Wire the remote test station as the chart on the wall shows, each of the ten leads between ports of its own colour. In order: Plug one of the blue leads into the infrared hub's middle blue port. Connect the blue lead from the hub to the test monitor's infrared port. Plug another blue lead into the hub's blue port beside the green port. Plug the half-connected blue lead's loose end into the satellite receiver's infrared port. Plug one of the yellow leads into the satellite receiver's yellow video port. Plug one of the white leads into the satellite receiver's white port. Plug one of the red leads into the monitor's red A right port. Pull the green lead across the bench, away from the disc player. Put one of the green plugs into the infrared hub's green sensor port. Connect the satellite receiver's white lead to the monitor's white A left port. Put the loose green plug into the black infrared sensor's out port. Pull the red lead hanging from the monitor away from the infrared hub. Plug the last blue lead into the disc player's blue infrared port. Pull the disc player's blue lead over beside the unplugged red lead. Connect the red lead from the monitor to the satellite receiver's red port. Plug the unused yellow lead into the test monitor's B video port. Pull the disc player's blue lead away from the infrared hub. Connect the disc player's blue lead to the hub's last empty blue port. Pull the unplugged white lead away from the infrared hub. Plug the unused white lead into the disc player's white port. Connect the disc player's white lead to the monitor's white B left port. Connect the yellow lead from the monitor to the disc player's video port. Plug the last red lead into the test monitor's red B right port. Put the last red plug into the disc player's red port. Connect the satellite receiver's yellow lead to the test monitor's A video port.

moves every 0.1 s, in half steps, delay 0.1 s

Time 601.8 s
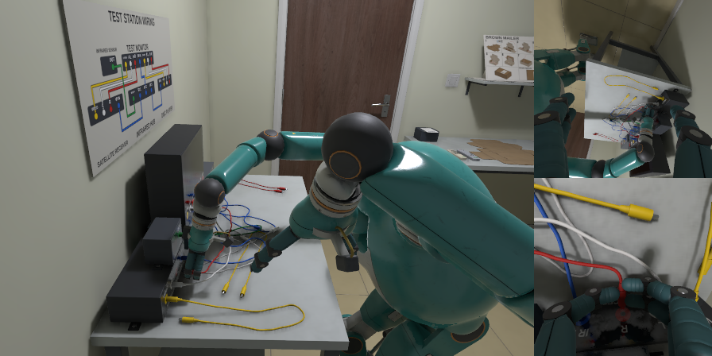C523 R456647428480598493503493400003t500487630i512507631m488509632e504579497 L517582357489591541403500475126t500575645i512426647m488426647e586567316

R488500498
R492500500
R492500500
R490500499
R487500500
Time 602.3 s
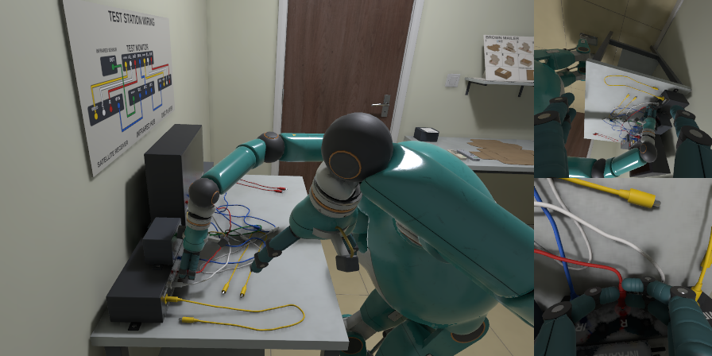C523 R453648428480598493503493400003t500487630i512507631m488509632e504580495 L517582357489591541403500475126t500575645i512426647m488426647e586567316

R485498500t500514491i500490494m500487493
R481498501t500516490i500489493m500486492
R479498502t500517488i500487492m500485490
R480498502
R483498501
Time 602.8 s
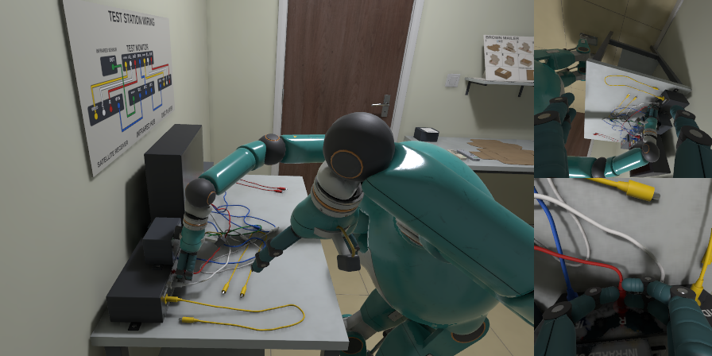C523 R451648428481598493503493400003t500487630i512507631m488509632e505581493 L517581357489591541403500475126t500575645i512426647m488426647e586567316

R495498503e499490502
R501498502
R504500501
Rt500516489i500489493m500486491
Rt500513492i500491495m500488493
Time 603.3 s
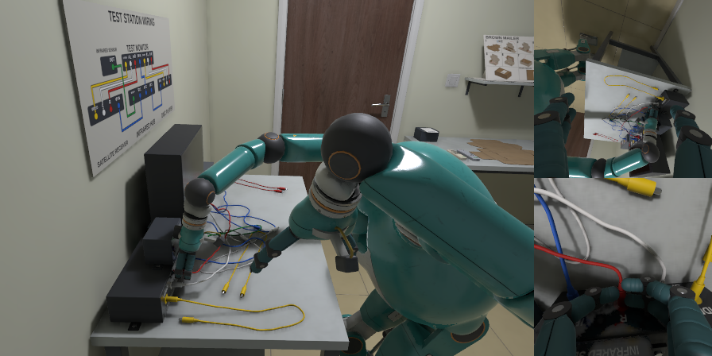C523 R451648428480598493503493400003t500487630i512506630m488509632e505580493 L517582357489591541403500475126t500575645i512426647m488426647e585567316

Rt500515490i500490494m500487492
hold
Rt500511493i500495496m500492494
Rt500501497i500504499m500501497
Rt500495499i500510500m500508498
Rt500493500i500511500m500509499
Rt500493500
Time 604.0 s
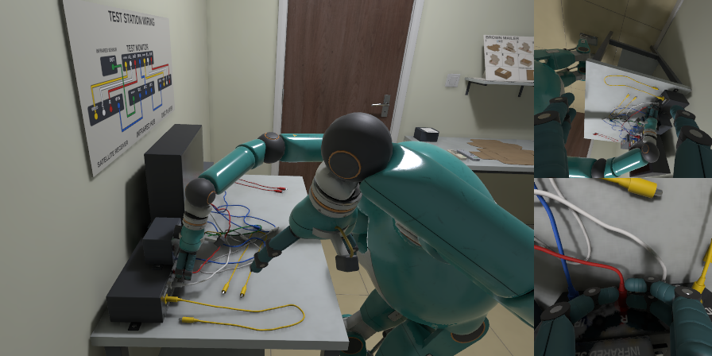C523 R451648428480598493503493400010t500485629i512512630m488513630e505580494 L517582357489591541403500475126t500575645i512426647m488426647e585567316

Rt500497500i500504500m500503500
Ri500501500
R500496500t500501500
R508482502
R522468503
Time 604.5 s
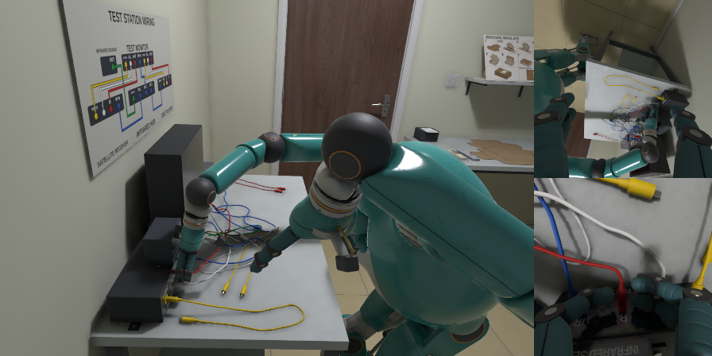C523 R452647428480598493503493400020t500481629i512518630m488518630e505580494 L517582357489591541403500475126t500575645i512426647m488426647e585567316

R547464504500490500500
R574468504500478500500
R597478504498462499500e497466558
R612490502497444497500e499478560
R619496500497430495500e499492552
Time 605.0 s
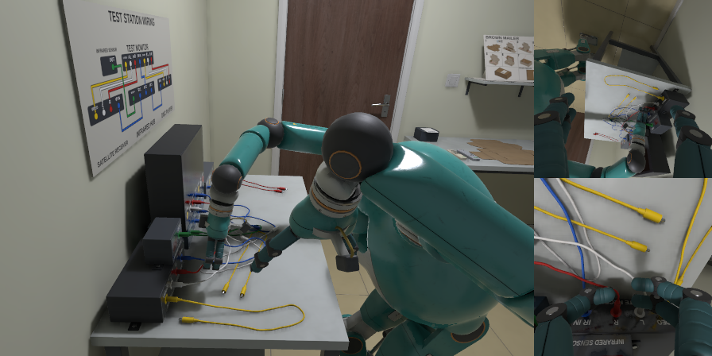C523 R471639429482597487525492404019t500482629i512518630m488518630e504572505 L517581357489591541403500475126t500575645i512426647m488426647e585567316

R623498495497422495500e501496540
R611492477497420495500
R587488461498420493500
R515490458498428493500
R443490466499440496500
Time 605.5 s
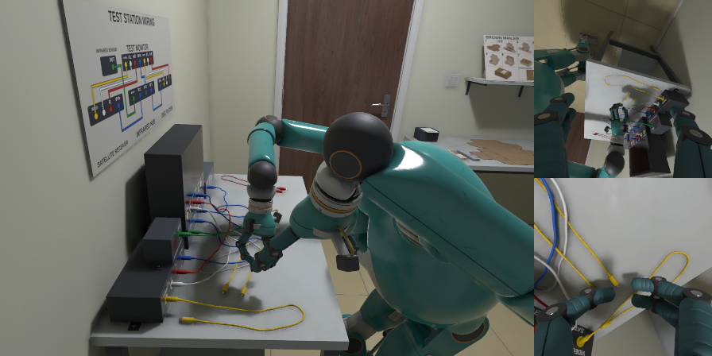C523 R498636423499597477583488445019t500482629i512518630m488518630e504571511 L517582357489591541403500475126t500575645i512426647m488426647e586567316

R416494481499454496500
R423502493499466498500
R444514500500478500500e501516475
R465522500500488500500e501512482
R482516499
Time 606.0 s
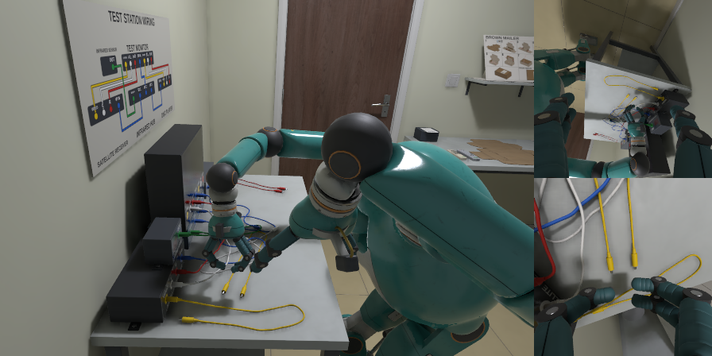C523 R480637420509597478596486476019t500482629i512518630m488518630e503578502 L517582357489591541403500475126t500575645i512426647m488426647e585567316

hold
R499500502499500502500
hold
R500500500
R500502500
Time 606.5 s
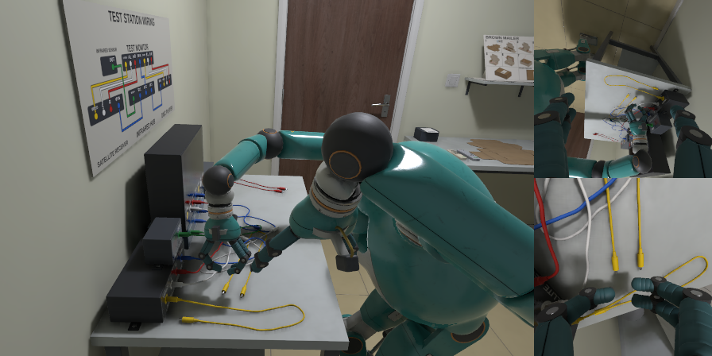C523 R479639420509597478596486477019t500482629i512518630m488518630e503579501 L517582357489591541403500475126t500575645i512426647m488426647e585567316

R500514506
R502528513
R502544520
R500554521
R502552515
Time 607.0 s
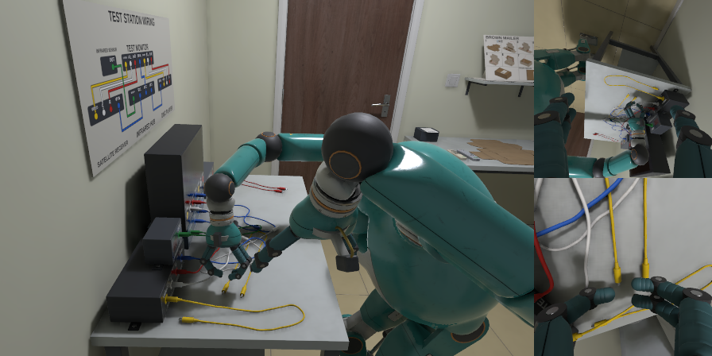C523 R479646423509597478596486477019t500482629i512518630m488518630e503582504 L517582357489591541403500475126t500575645i512426647m488426647e585567316

R502546509
R501536504
R501524502e500506500
R500512500
Rt500499502
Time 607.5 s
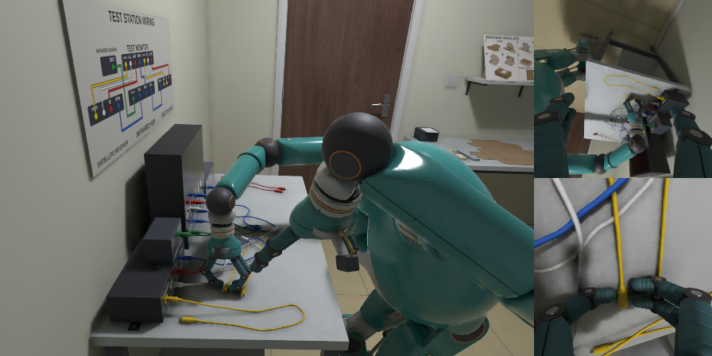C523 R479655425508597478596487477018t500483628i512518630m488518630e503588506 L517582357489591541403500475126t500575645i512426647m488426647e585567316

hold
Rt500498503
Rt500501502i500496500m500496500
Rt500503502i500495500
Rm500495500
Rt500502502i500496501m500495501
Rt500502502i500496501
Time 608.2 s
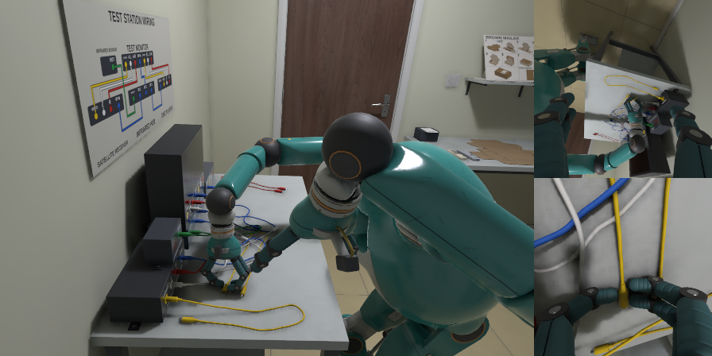C523 R479655425508597478596487477011t500486628i512514630m488514630e503588506 L517582357489591541403500475126t500575645i512426647m488426647e585567316

Ri500496501m500495500
Rt500498501i500495500m500500499
Ri500495500
Ri500495500
Rt500503499i500498499m500495498
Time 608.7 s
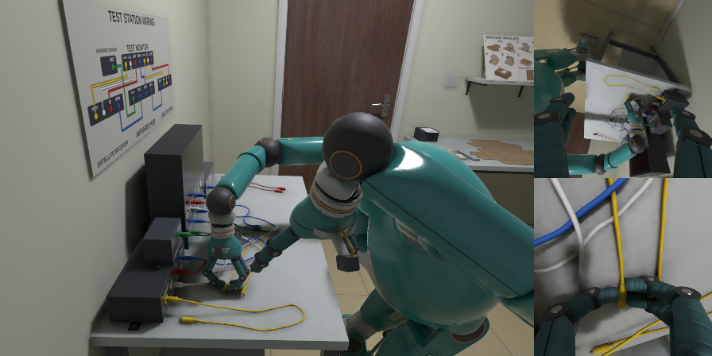C523 R479655424508597478596486477007t500486628i512510630m488511631e503588506 L517582357489591541403500475126t500575645i512426647m488426647e585567316

Rt500508496i500495497m500491496
Rt500512494i500493495m500489494
R501506502m500490495
R502496501i500492496
R502484501
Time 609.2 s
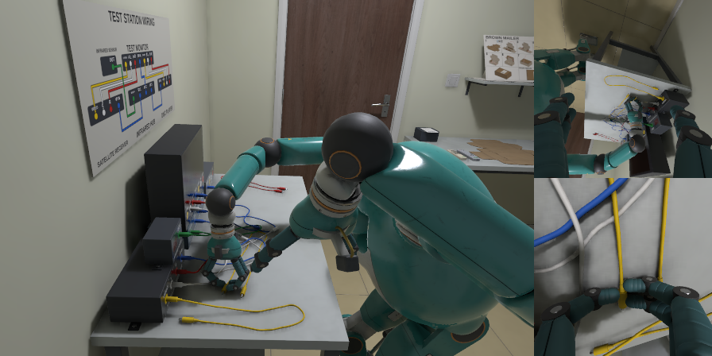C523 R479655424508597478596487477004t500487628i512508629m488510630e503588506 L517582357489591541403500475126t500575645i512426647m488426647e585567316

R500470500t500510495i500493497m500490495
R500466500t500508496i500495498m500491496
R500478500i500494497
R500492500
hold
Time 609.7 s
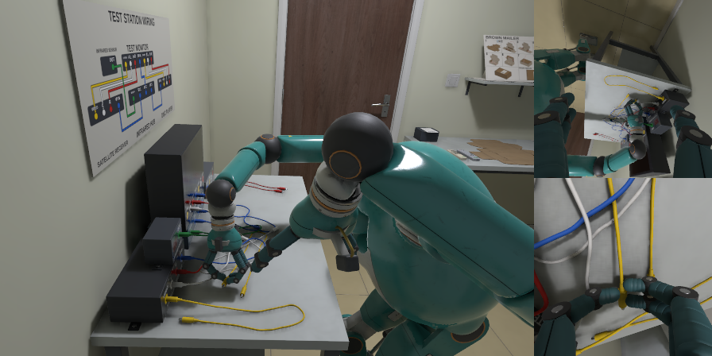C523 R479649425509597478596486477004t500488629i512508630m488510631e503585506 L517582357489591541403500475126t500575645i512426647m488426647e585567316

hold
R498476506500504500500
R497450516500510500500
R496428528499518502500e500452534
R497414539502524501500e504442541
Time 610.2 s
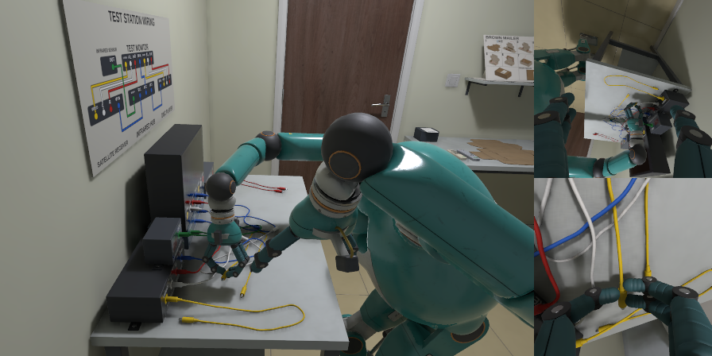C523 R479644426508597478596486474004t500487629i512508630m488510631e503582508 L517582357489591541403500475126t500575645i512426647m488426647e585567316

R494400548502530501500e511436553
R493396558499536502500e514436558
R491410579501540502500e519444575
R488428597502544501500t500509495i500493497m500490495e527452583
R485456611502546501500
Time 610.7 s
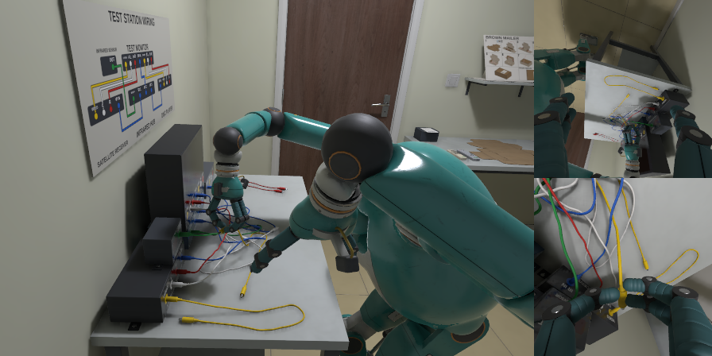C523 R477618442499597477583488446004t500487629i512508630m488510631e506565524 L517582357489591541403500475126t500575645i512426647m488426647e585567316

R483484620502548501500t500511494i500492496m500489494
R482496622502548501500t500509495i500494496m500491495
R484500623504548501500t500510494i500493496m500490495e544494584
R484502623504548501500m500491495e550488578
R484504623504546501500
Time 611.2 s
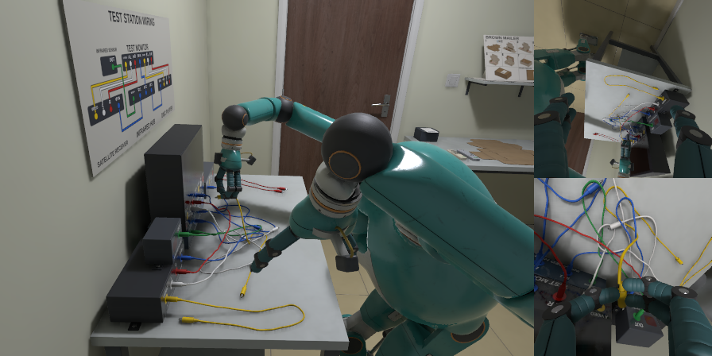C523 R472612475488598482550490414004t500487629i512508630m488509631e516561550 L517582357489591541403500475126t500575645i512426647m488426647e585567316

R484518621502542501500t500510495
R484536616502538499500
R484550602504534499500
R481560582504528501500
R473552556502518501500e509514513
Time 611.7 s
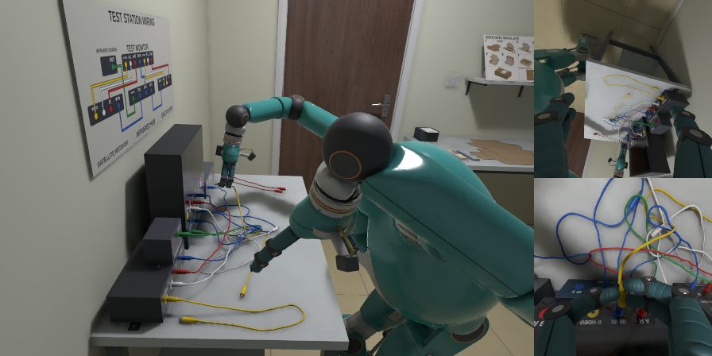C523 R467619507482598490513492401004t500488630i512508630m488509631e529563568 L517582357489591541403500475126t500575645i512426647m488426647e585567316

R462536537500512500500
R459518517
R465506504502502501500
R480500498
hold
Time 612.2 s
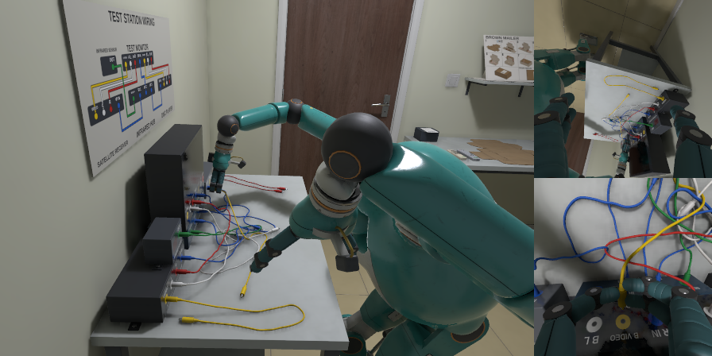C523 R458628516481598493503493400004t500488630i512508630m488509631e528567567 L517582357489591541403500475126t500575645i512426647m488426647e585567316

hold
hold
R491498502t500511493i500492495m500489494
R483498501t500512493
R481500501500498500500
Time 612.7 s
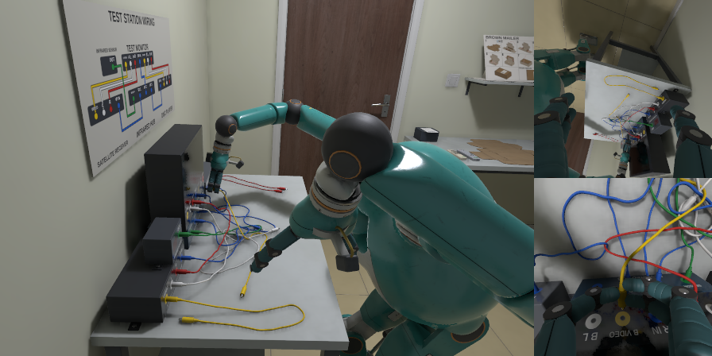C523 R457628516480598493503494400004t500488630i512508630m488509631e527567567 L517582357489591541403500475126t500575645i512426647m488426647e585567316

R483500501
R485500500i500491495
R489500501
R491500502
R489500501
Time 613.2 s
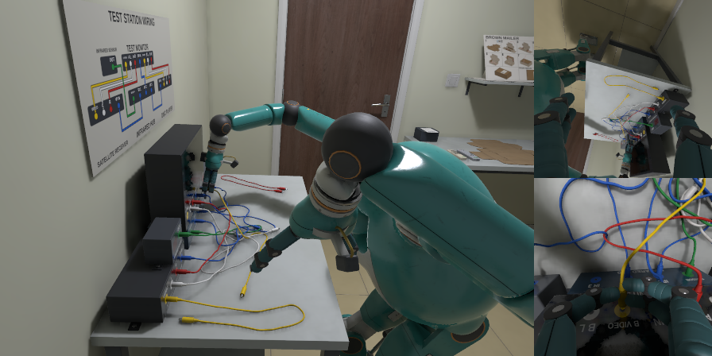C523 R452628516481598493504493400003t500488630i512508630m488510631e524568564 L517582357489591541403500475126t500575645i512426647m488426647e585567316

R488500498
R485498500t500513491i500490494m500487492
R483498501t500515490i500489493m500486492
R481496501t500516489i500488493m500484491
R481496501
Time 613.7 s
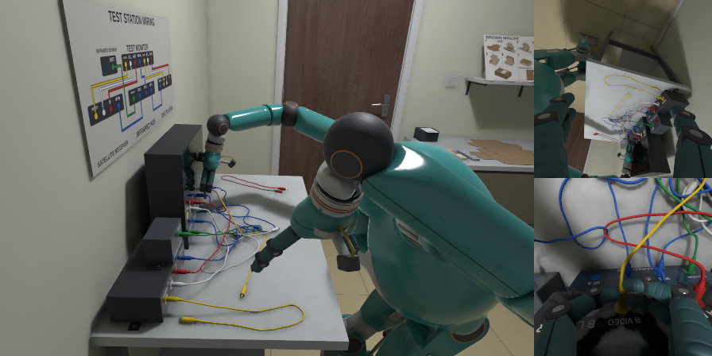C523 R451628517481598493504494400003t500488630i512507630m488510632e523568563 L517581357489591541403500475126t500575645i512426647m488426647e585567316

hold
R496498501m500484490
R502498501
R504498499
Rm500485491
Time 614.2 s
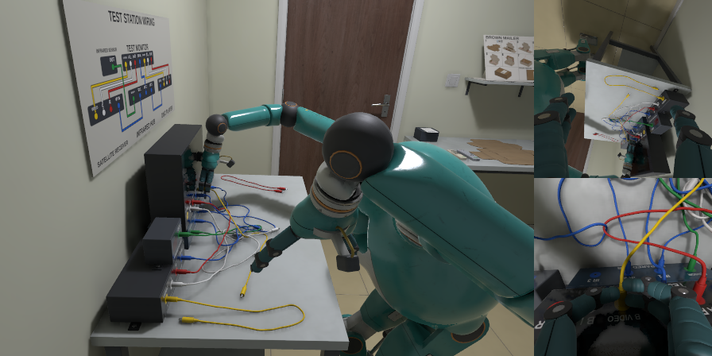C523 R449628517481598493504494400003t500488630i512507630m488509632e523568563 L517582357489591541403500475126t500575645i512426647m488426647e585567316

Rt500512492i500491495m500488493
Rt500514491i500490495m500486492
Rt500515490i500489494m500486491
Rt500510493i500494496m500491494
Rt500501498i500503499m500501497
Rt500494500i500510500m500507498
Rt500493500i500510500m500509498
Rt500493501i500508501m500508500
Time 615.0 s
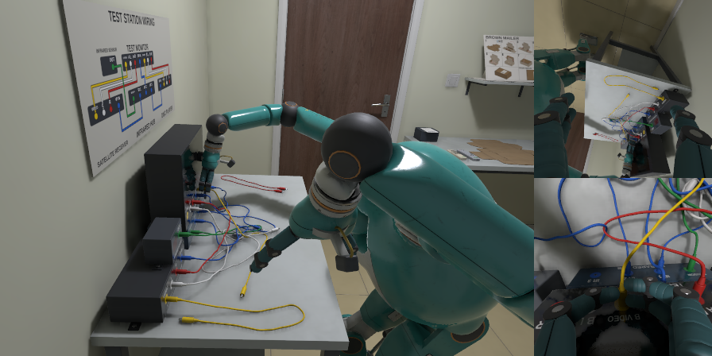C523 R450627517481598493504494400007t500487630i512510630m488511630e523568563 L517582357489591541403500475126t500575645i512426647m488426647e585567316

Rt500497499m500504500
Rt500500499i500501500
R502498501
R508486502
R518470501500498500500
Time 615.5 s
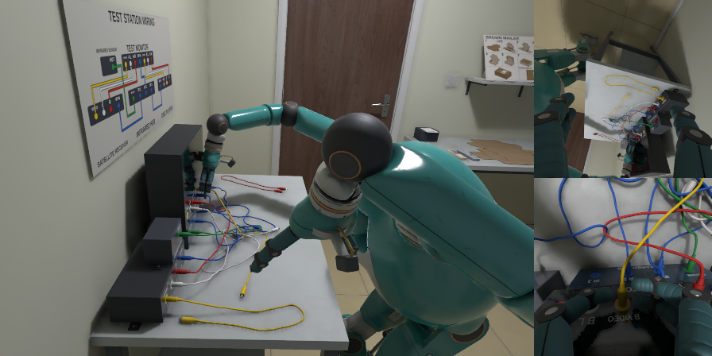C523 R450627517480598493504494400019t500481629i512518631m488518630e523568563 L517582357489591541403500475126t500575645i512426647m488426647e585567316

R537466501498486499500e525478520
R550472500499470498500
R554496495501448496500
R553518489502430494500
R550524486502424494500
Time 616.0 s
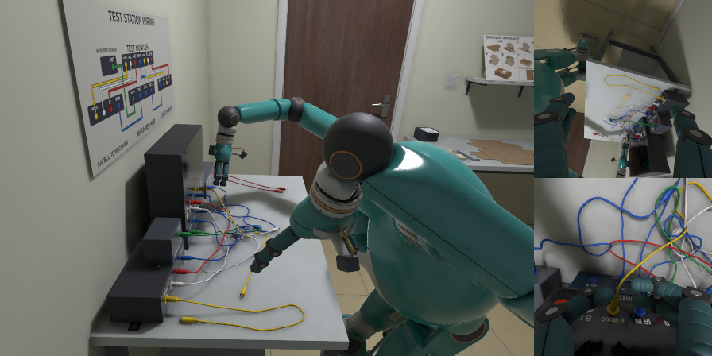C523 R462622516485598488534494406019t500481629i512518631m488518630e529565568 L517582357489591541403500475126t500575645i512426647m488426647e585567316

R546520485502422494500e506508508
R544520484502420494500e501504502
R542520486503420497500
R543524488503420497500
R541526487503422497500
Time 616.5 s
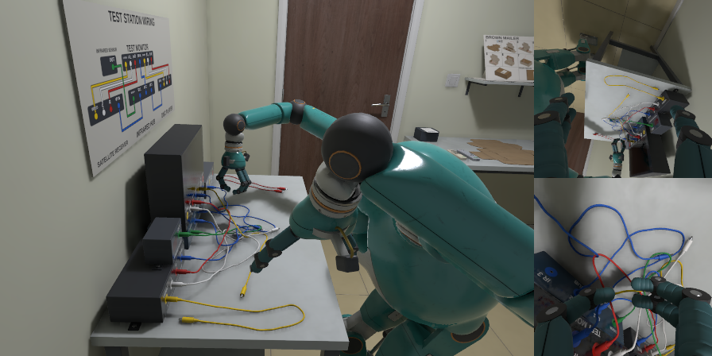C523 R475628512499599485589494454019t500481629i512518631m488518630e531568571 L517582357489591541403500475126t500575645i512426647m488426647e585567316

R538532486505424497500
R535538488504428499500e490512493
R526542491502438499500e491510495
R519544493502450499500e491514495
R514542496502468501500
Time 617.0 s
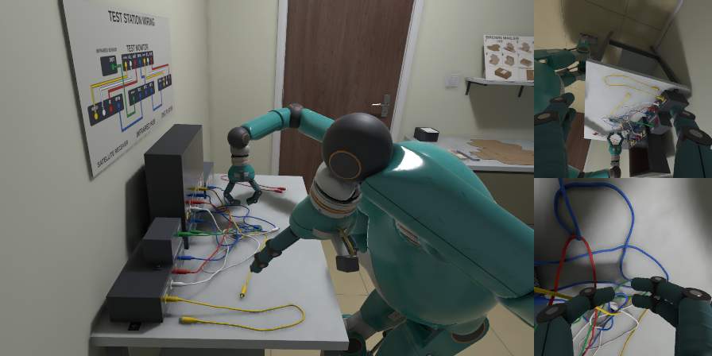C523 R485638509509599492598493519019t500481629i512518631m488518630e529571570 L517582357489591541403500475126t500575645i512426647m488426647e585567316

R507536498502484501500
R502520499500494500500
hold
hold
R497512503501504502500
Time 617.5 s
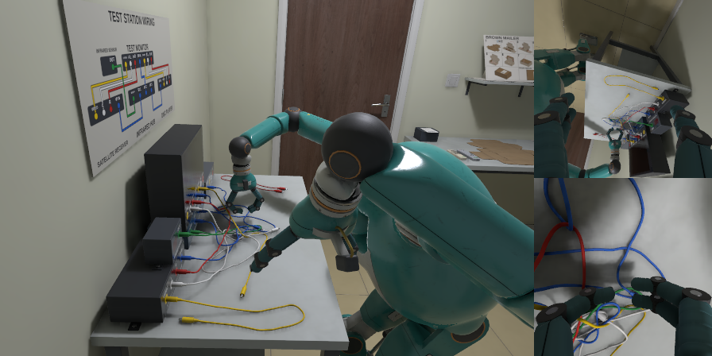C523 R486644508509599494595493530019t500481629i512518631m488518630e528575569 L517582357489591541403500475126t500575645i512426647m488426647e585567316

R496528507503508503500i500499500m500499500
R495538509503508503500
R496540507503508503500
R499534504
R500524500
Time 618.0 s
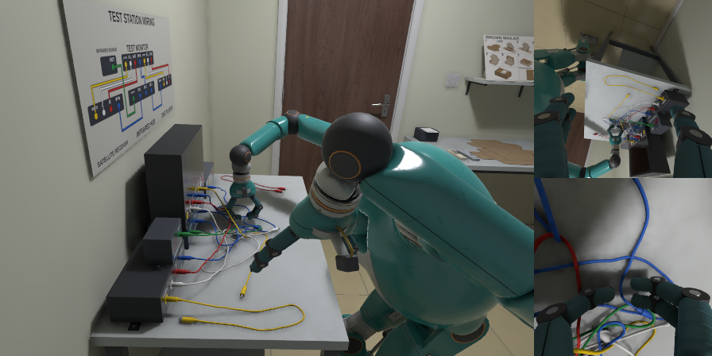C523 R485653510507600496597494524018t500481629i512517630m488517630e527577569 L517582357489591541403500475126t500575645i512426647m488426647e585567316

R500512500
hold
hold
hold
hold
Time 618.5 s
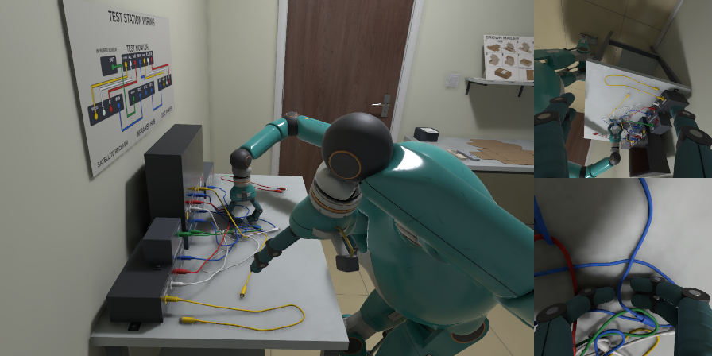C523 R485655510507600496597495524018t500481629i512517630m488517630e527579569 L517582357489591541403500475126t500575645i512426647m488426647e585567316

Rt500505500i500495500m500496500
hold
Ri500495500m500495500
Rt500503500i500495500m500495500
Rt500503500i500495500m500495500
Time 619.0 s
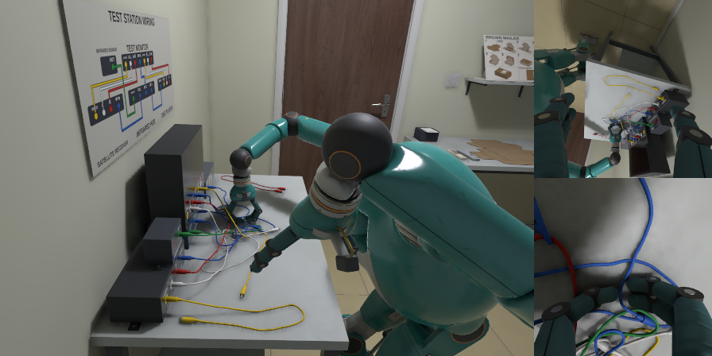C523 R485655510507600496597495524009t500486629i512512631m488513630e527579569 L517582357489591541403500475126t500575645i512426647m488426647e585567316

Rt500503500i500495500m500495500
Rt500504500i500495500m500495500
Rt500504500i500495500m500495500
Rt500505500i500495500m500495500
Rt500505500i500494500m500495500
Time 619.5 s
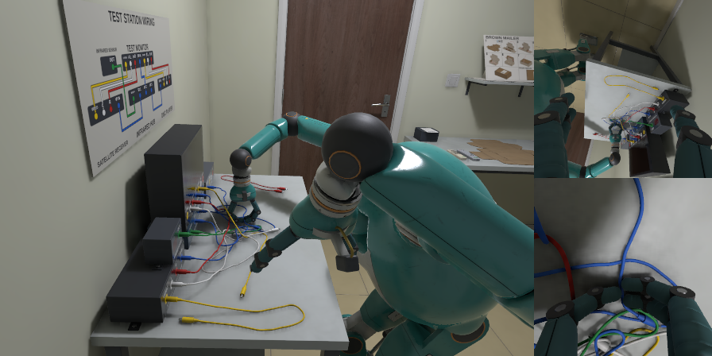C523 R485655510507600496597495524000t500490630i512506631m488507631e527579569 L517582357489591541403500475126t500575645i512426647m488426647e585567316

Rt500501499i500494499m500494499
Rt500503497i500496497m500497498
Rt500510493i500492494m500492495
Rt500516489i500488491m500489492
Rt500518487i500486490m500487491
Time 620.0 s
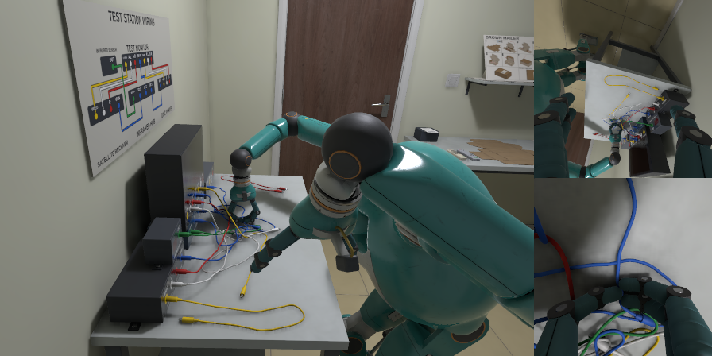C523 R485655510507600496597495524000t500491630i512503631m488503631e527579569 L517582357489591541403500475126t500575645i512426647m488426647e585567316

Rt500516488i500487491
R500496500
R500482500
R500474500
R500484500
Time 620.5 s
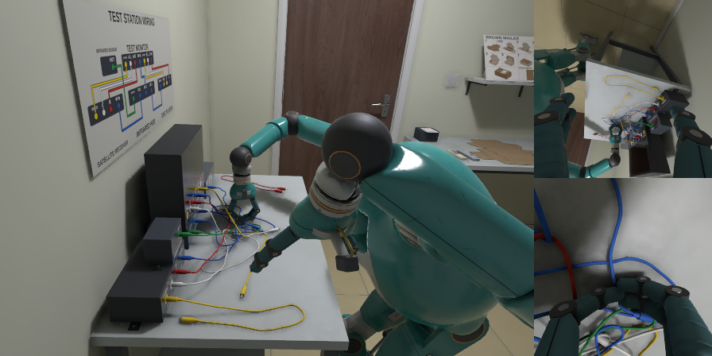C523 R485652510506600496597495524000t500493630i512502630m488503630e527578569 L517582357489591541403500475126t500575645i512426647m488426647e585567316

hold
hold
hold
hold
R496484507
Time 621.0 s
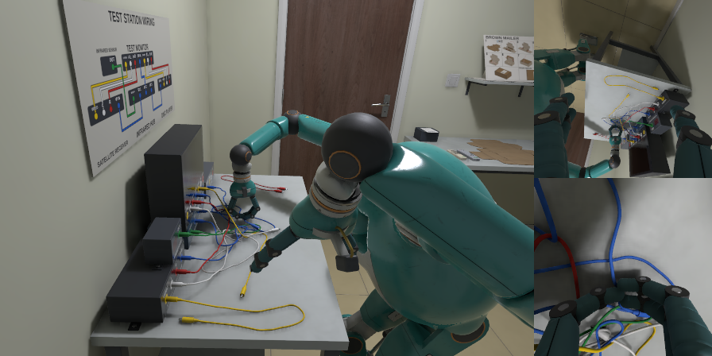C523 R485651510507600496597495524000t500493630i512502630m488503630e527578569 L517582357489591541403500475126t500575645i512426647m488426647e585567316

R493468515500502500500e509476505
R495454524500504500500e517470512
R499450531500506500500
R509454538500506500500
R520460544500506500500
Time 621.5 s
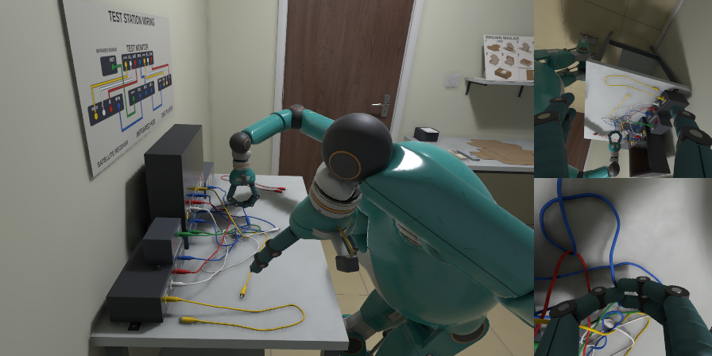C523 R484641516506600496598495520000t500493629i512501630m488503630e531572572 L517582357489591541403500475126t500575645i512426647m488426647e585567316

R530472547500508500500
R535484550500510500500
R541496550501510498500
R542504548501508498500
R541512546500508500500
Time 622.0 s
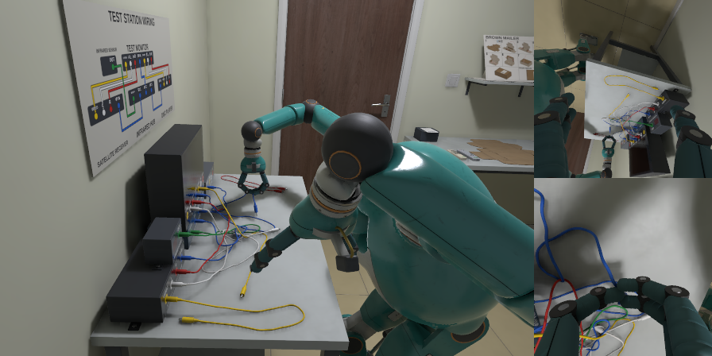C523 R494636530506600495599495512000t500493629i512501630m488503630e545569581 L517582357489591541403500475126t500575645i512426647m488426647e585567316

R539520545500508500500
R528534538501506498500
R518548530501504498500
R507554525500502500500
R499554525
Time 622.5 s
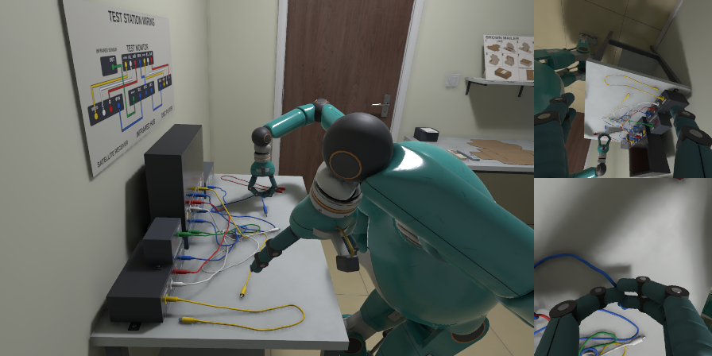C523 R501645540506600495600494507000t500493629i512501630m488503630e556568586 L517582357489591541403500475126t500575645i512426647m488426647e585567316

R496542522
R495528517
R497514510
hold
R500500500
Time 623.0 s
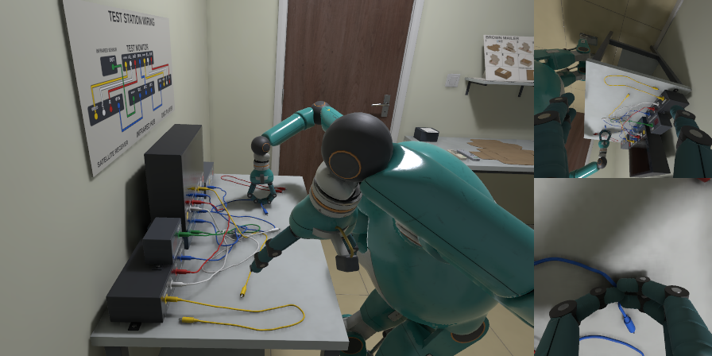C523 R501653545506600495600495506000t500493629i512501630m488503630e556571587 L517582357489591541403500475126t500575645i512426647m488426647e585567316

hold
Rt500515489i500489492
Rt500509492i500495495m500494495
Rt500498498i500507499m500506499
Rt500489500i500515500m500513500
Rt500487501i500516501m500514501
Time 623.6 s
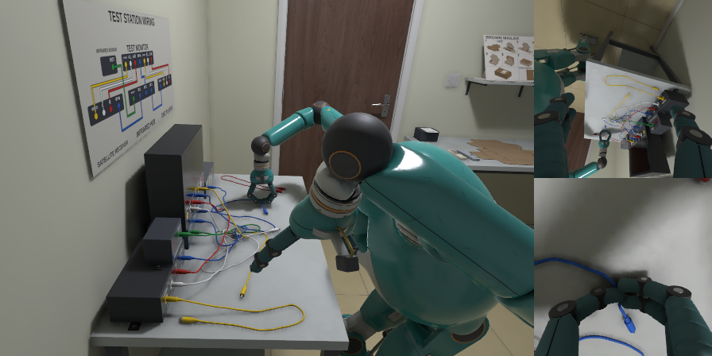C523 R501653545506600495600495506000t500493628i512504629m488505629e556571587 L517582357489591541403500475126t500575645i512426647m488426647e585567316

Rt500488502i500515502m500512502
Rt500495501i500506501m500505501
Rt500499500i500501500
Rt500501500
Rm500499500
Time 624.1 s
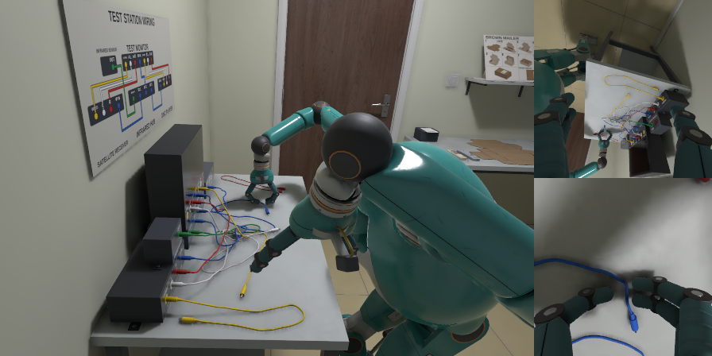C523 R501653545506600495600495506021t500480630i512519631m488518631e556571587 L517582357489591541403500475126t500575645i512426647m488426647e585567316

R500498500t500501500
R502482494498496499500
R506466487497492497500
R512468468493480494500
R519480449488468490500
